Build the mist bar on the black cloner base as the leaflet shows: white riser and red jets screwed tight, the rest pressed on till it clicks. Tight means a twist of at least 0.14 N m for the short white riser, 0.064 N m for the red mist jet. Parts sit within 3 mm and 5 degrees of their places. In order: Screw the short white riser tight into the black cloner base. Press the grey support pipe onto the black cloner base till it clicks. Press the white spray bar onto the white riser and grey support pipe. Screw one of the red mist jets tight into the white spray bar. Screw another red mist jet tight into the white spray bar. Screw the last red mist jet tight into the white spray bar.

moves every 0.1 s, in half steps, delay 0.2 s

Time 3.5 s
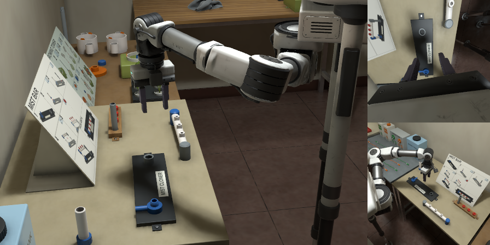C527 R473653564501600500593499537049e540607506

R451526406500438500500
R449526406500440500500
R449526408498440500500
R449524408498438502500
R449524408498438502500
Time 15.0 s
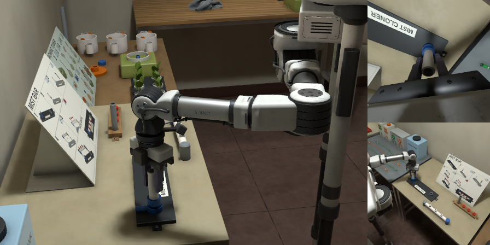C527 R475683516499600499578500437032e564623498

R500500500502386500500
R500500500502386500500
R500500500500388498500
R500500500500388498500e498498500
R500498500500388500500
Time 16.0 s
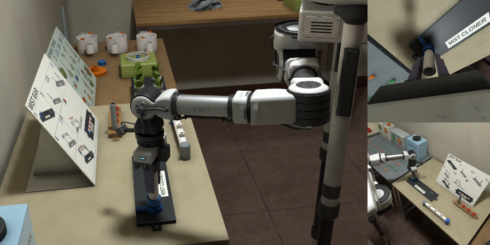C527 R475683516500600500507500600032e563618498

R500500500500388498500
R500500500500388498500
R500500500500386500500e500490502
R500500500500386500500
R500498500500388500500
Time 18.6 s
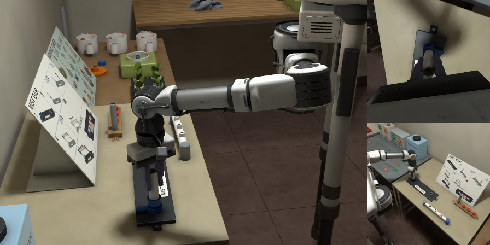C527 R475682516500600500408500461024e563612499

R500500500500614500500
R500500500502612500500
R502500500500612500500
R502500500500614500500
R502500500502614500500
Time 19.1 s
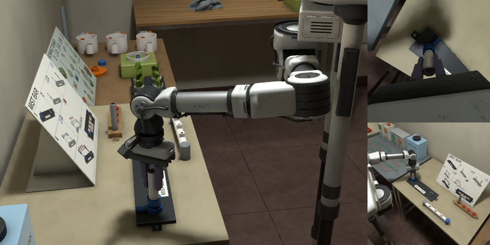C527 R475682516501600500420500560024e563615499

R502500500502614500500e500518498
R502500500502612500500
R502500500502612500500
R502500498502614500500
R502500498502614500500
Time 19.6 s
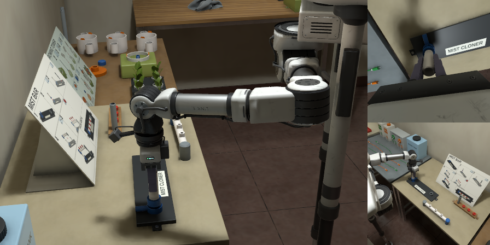C527 R475683517501600499501500600024e563618498

R502500498500612500500
R502500498502612500500
R502500496502612500500
R502500496500614500500
R500500496500614500500
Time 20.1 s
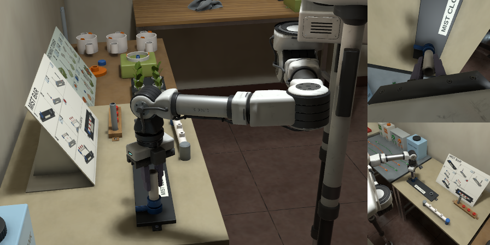C527 R475683517500600499592500540024e563621498

R500500496500612500500
R500500496502612500500
R500500496502612500500
R498500496500612500500
R498500496500614502500e500514500
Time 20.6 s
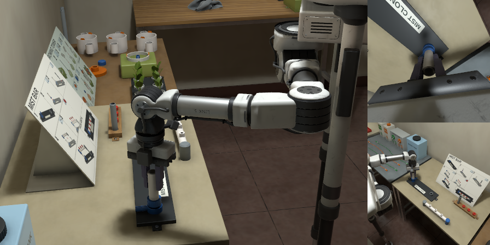C527 R475683517500600499586500450024e563622498

R498500498502614502500
R498500498500604502500
R498500498500566502500
hold
R498498498500504500500
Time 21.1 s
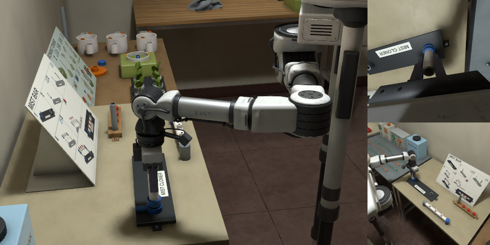C527 R476683517500600500502500400024e564624498

hold
hold
R498498498500498500510
R498498498500498500508
hold
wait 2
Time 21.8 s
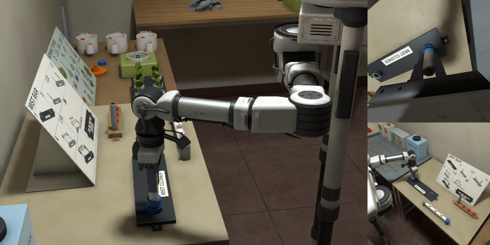C527 R476683517500600500491500400024e564625498

R498500500502500500500
R500502500502492500500
R500502500500454500500
R500500500500412500500
R500498502500392500500
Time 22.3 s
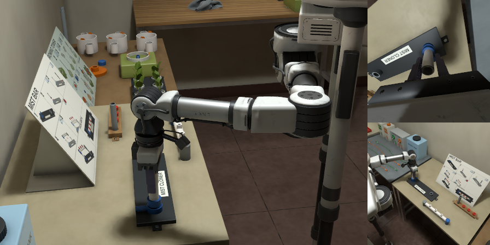C527 R475683516500600500497500400032e564624498

R502500500500388500500
R502500500500386498500
R500500500500386498500
R500500500500386500500
R500500500500386500500e502498500
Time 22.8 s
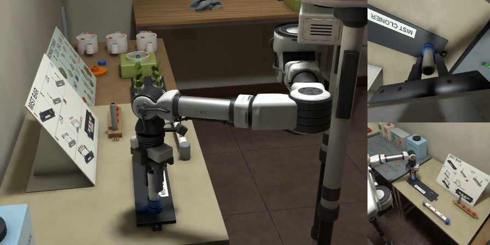C527 R475683516500600500576500435032e564622498

R500500500500388500500
R500500500500388500500
R500500500500386500500
R502500500500386500500
R502500500500388500500
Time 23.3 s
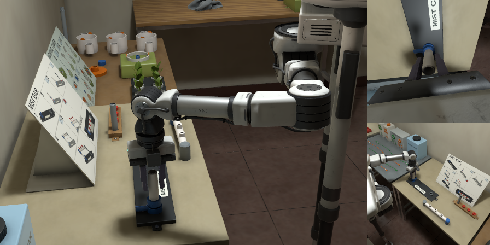C527 R475683516500600499594500533032e563620498

R500500500500388500500
R500500500500386500500
R500500500502386500500
R500500500502388500500
R500500498500388498500e498488502
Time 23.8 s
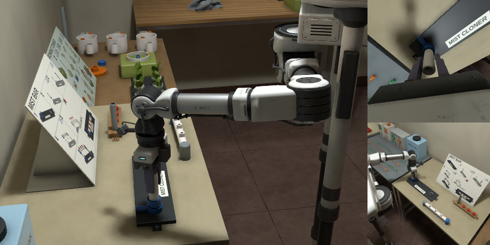C527 R475683516500600499519501598032e563616499

R500500500500386498500
R500500500500386500500
R500500500500388500500
R502500500500388498500
R500500500500386498500e496484504
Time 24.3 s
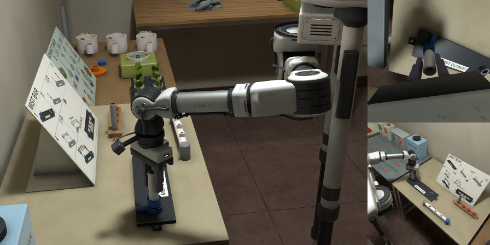C527 R475683516500600501425500566032e563613499

R500500500500386500500
R500500500500388500500
R500500500500388500500
R500500500500386498500e498478506
R500500500500394498500
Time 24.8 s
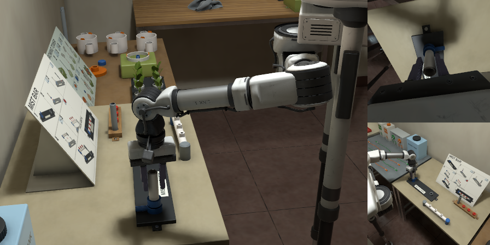C527 R476683516500600501409500459032e563606501

R500500500500434500500
R500500500500476500500
R502500500500496500500
R500500500500500500488
hold
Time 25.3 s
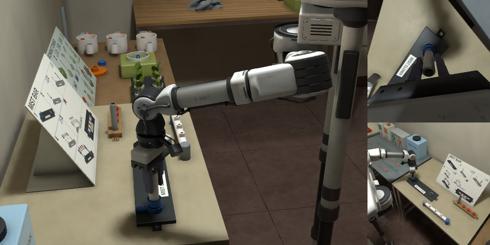C527 R476683516500600500450500414032e562603502

hold
hold
R500500500500508500500
R500500500500546500500
R500500500500588500500
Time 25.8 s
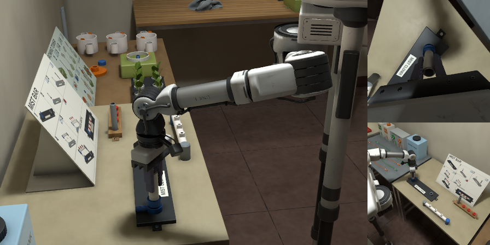C527 R476683517500600500449500414024e562603502

R500500500500608500500
R500500500500612500500e504528492
R500500502500614502500
R502500502500614502500
R502500502500614500500
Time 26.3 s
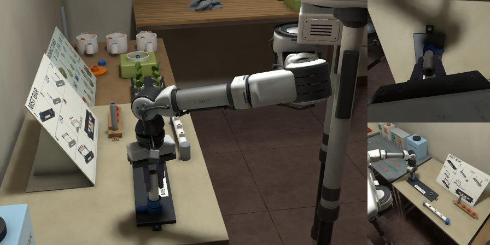C527 R475683516500600500402500480024e563609500

R504500502500614500500
R504500502500614500500
R506500502500614500500
R506500502500612500500
R506500500500612500500
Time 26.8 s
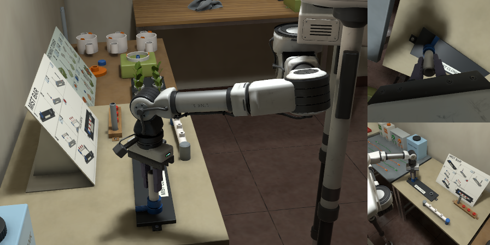C527 R475683516500600500434500575024e562614499

R508500500502614500500
R508500500502614500500e508522496
R508500498500614500500
R508500498500612500500
R508500496500612500500
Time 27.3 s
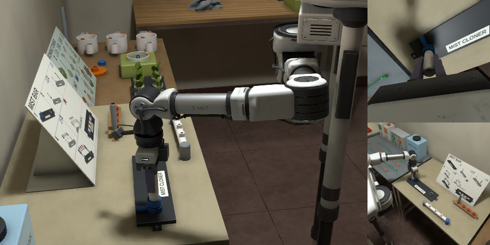C527 R475683517501600499522500598024e562617499

R506500496500612500500
R506500494500612500500
R506500494500612500500
R504500494500614500500
R504500494500614500500
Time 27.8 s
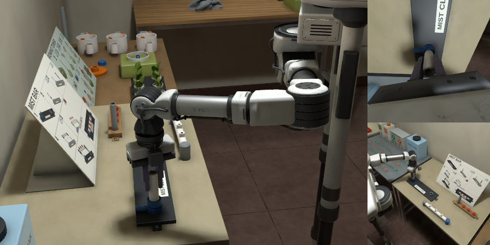C527 R475683517500600499598500521024e563620498

R502500494500612500500
R502500494500612500500
R500500494500612500500
R500500494500612500500
R498500494502612500500
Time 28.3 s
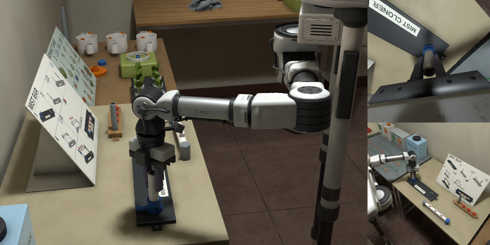C527 R476684517500600499574500433024e564622498

R498500496502606500500e504518498
R498500496500568502500
hold
hold
hold
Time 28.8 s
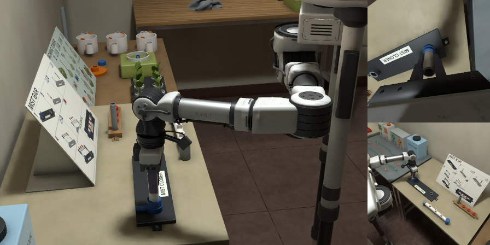C527 R476684517500600500493500400024e564625498

R498498498500500500510
R498498498500500500508
hold
hold
R498500500
hold
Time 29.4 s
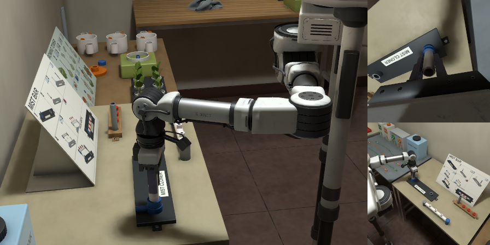C527 R476684516500600500491500400033e564625498

R500500500500474500500
R500500500500432500500
R502500500500402500500
R502500500500392500500
R500500498500392500500
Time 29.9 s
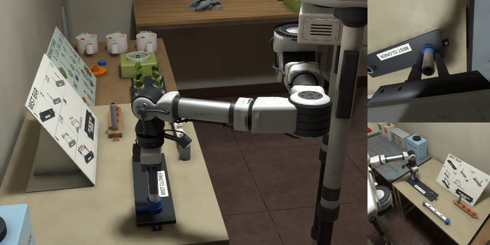C527 R476683516500600500514500401032e564625498

R500500500500392500500
R500500500500390500500
R502500500500390500500
R502500500502390500500
R500500500502390500500
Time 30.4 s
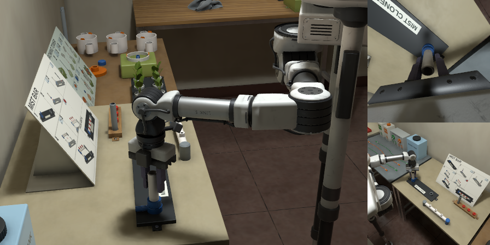C527 R476684516500600499591500458032e564622498

R500500498500392500500
R500500500500392498500e500498500
R502500500500414498500
R500500500500458500500
R500500500
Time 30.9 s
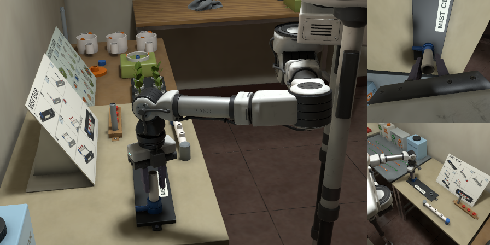C527 R476683516500600500584500554032e564620498

hold
R500500500500500500486
hold
hold
hold
hold
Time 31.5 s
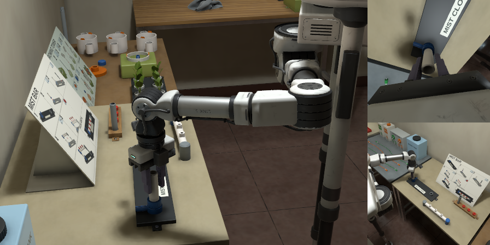C527 R476683516500600500572500569032e564620498

hold
R500500502500522500493
R500500502500562500504
R502500502500592500500
R502500502500604500500
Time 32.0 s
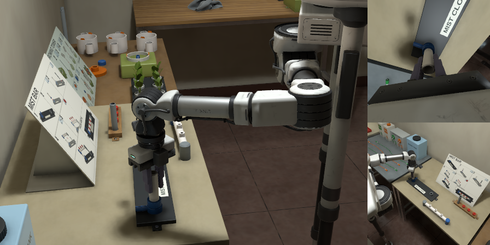C527 R476683516500600499576500565023e564620498

R502500502500606500500
R504500502500604500500
R504500504500604500500
R506500504500604500500
R506500504500598500500
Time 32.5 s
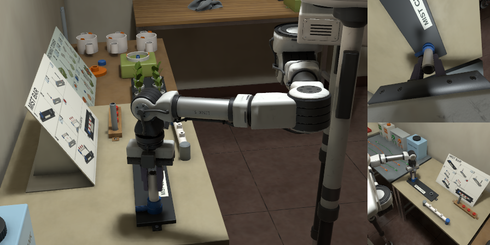C527 R475684516500600499596500472023e563622498

R508500502500584500500
R506500500500574500500
R504500498500568500500
R504500498500556500500
R504500498500530500500
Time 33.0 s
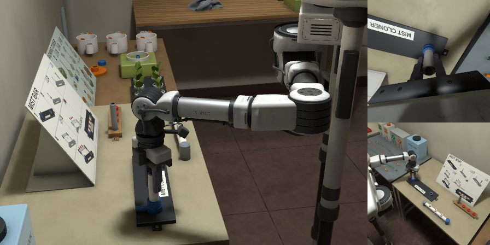C527 R475684517500600500550500413024e564623498

hold
R502500496
hold
R502500496500502500510
R502500496500502500509
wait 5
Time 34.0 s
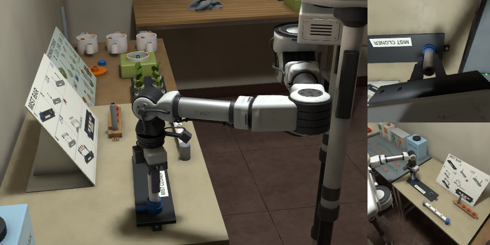C527 R476684517500600500533500406024e564623498

hold
hold
hold
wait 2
R500482500500500500511
R500462500
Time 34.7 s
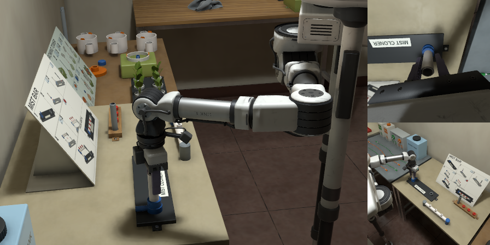C527 R476684516500600500533500406033e564623498

R500440500
R498432504
R493442520
R484464543
R473484571500498500500
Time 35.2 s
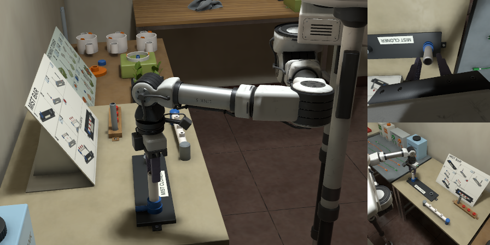C527 R476671517500600500533500406044e563616499

R467498596500496500500
R463504606500492500500
R463504608500490500500
R463504606500484500500
R463504606502478500500
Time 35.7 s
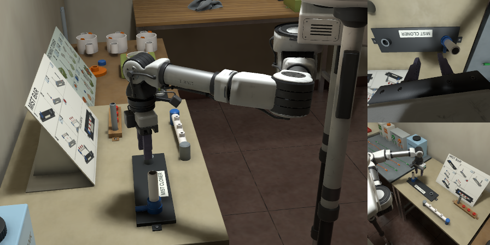C527 R468668539500600499537500407044e548613503

R463504606502474500500
R463504606500472500500
R461504608500470500500
R461504606500468500500
R463504606500468500500
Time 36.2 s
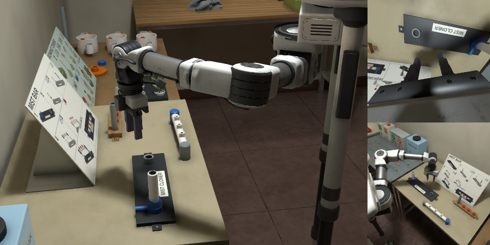C527 R459669565500600499554500416044e530611511

R463504606500470502500
R461504606500472502500
R461502606500476500500
R463502606502482500500
R463504606502488502500
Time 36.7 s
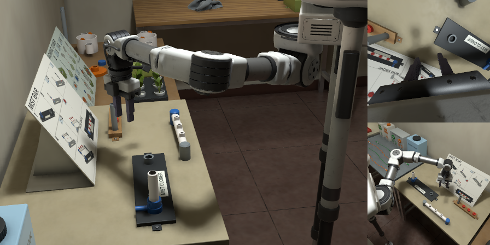C527 R447670597500600499577499436044e505610532

R463504604500494502500
R463504600500496502500
R472504577
R482502551
R491500524500500500500
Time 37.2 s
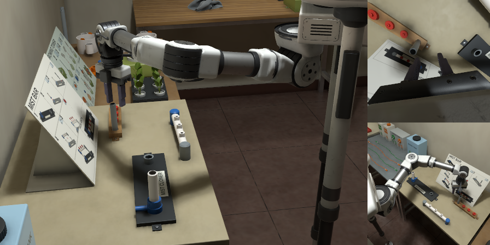C527 R438671622500600499582500443044e494611551

R496500508
hold
hold
hold
R496514500
R492532500
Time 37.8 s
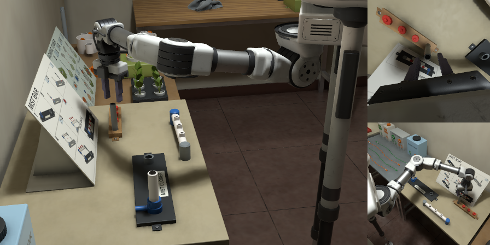C527 R436671629500600499582500443044e491612558

R494552500
R496562502
R500558502
R500542500
R500522498
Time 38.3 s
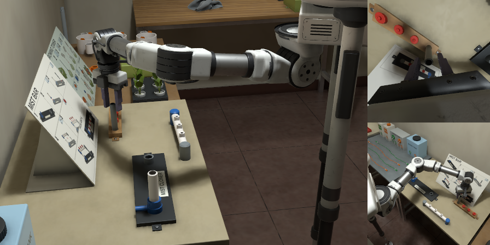C527 R434683629500600499582500443044e489618559

hold
R500500500
R500500500500500500466
hold
hold
hold
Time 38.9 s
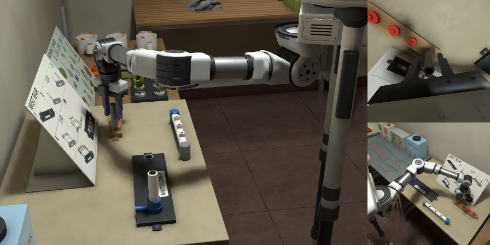C527 R434687629500600499582500443044e489619558

hold
hold
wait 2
R500482500500498500500
R502466498500496500500
R507456488500496500500
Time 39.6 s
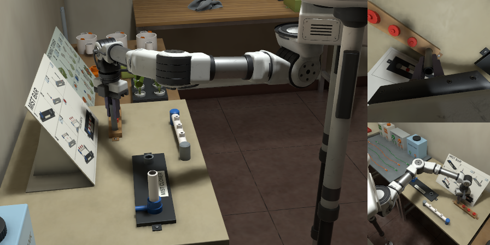C527 R434687629500600499582500443018e489619558

R515458473500494500500
R529470446500494500500
R542484422500492500500
R550490409500492500500
R551492407500492498500
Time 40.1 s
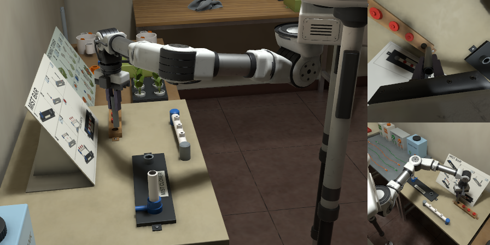C527 R438677623499600499585500447018e493614552

R553494407500492498500
R553494407500490498500
R551492407500490498500
R551492407500492498500
R551492407500492500500
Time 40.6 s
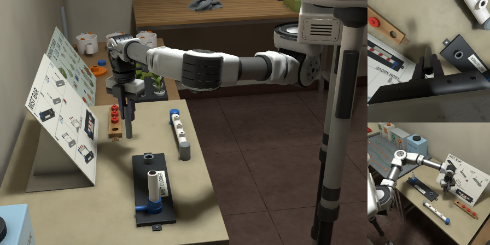C527 R451675598499600500589501454018e508610529

R548492414500492500500
R537494434500494498500
R524498457500496498500
R511500479
hold
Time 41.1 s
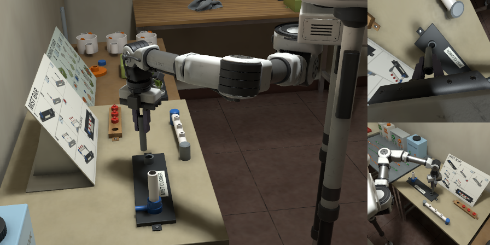C527 R464673576499600500592500460018e528608513

hold
hold
hold
R502508506
R505516512
R505520516
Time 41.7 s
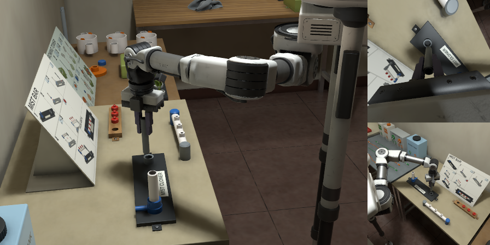C527 R466673573500600500592500461018e531608511

R505520514
R504518508
R502516504
R500518500
R500520500
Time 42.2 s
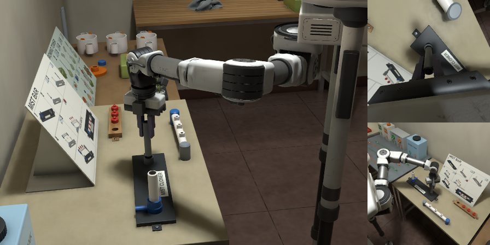C527 R467678576500600500592500461018e529610512

R500522500
R500522500
R500520500
R500520500
R500524500
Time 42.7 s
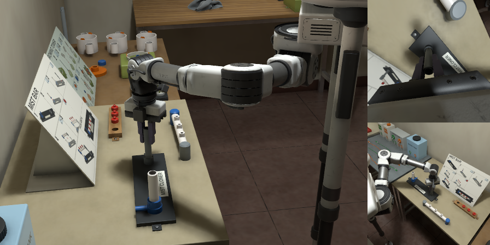C527 R467683576500600500592500461018e528613511

R500530500
hold
hold
R500518500
R500506500
R500500500
